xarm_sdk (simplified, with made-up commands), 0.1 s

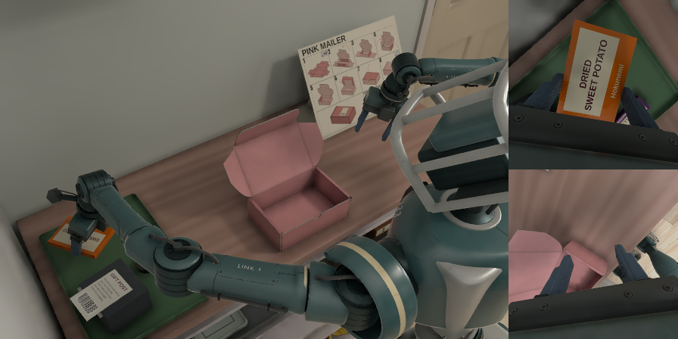R 442 -210 201, 20 14 -97, -71 -66 -24, 65. L 624 537 95, 29 20 -94, 61 -80 2, 89. Base. Camera -245 635 1021, 61 -41 -68, -56 -83 0
right.set_servo_cartesian([442.1, -210.0, 201.1, -166.0, -2.2, -47.5])
right.set_gripper_position(502)
left.set_servo_cartesian([624.1, 537.2, 95.4, 178.6, -20.5, 37.7])
left.set_gripper_position(684)
base.move(0.0, 0.0, 0.0)

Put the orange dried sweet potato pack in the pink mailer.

right.set_servo_cartesian([442.0, -209.8, 201.2, -166.0, -2.2, -47.5])
left.set_servo_cartesian([604.9, 517.7, 122.4, 178.6, -20.5, 31.7])
left.set_gripper_position(669)
